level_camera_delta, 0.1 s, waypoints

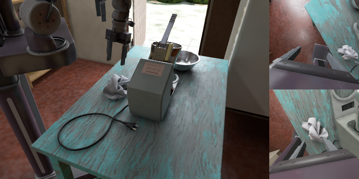R -94 445 872, -14 98 -13, 87 6 -50, 70. L -200 327 1208, 0 100 0, 38 0 -93, 110. Camera 611, 0 58 81, 100 0 0

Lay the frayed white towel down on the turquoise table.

done
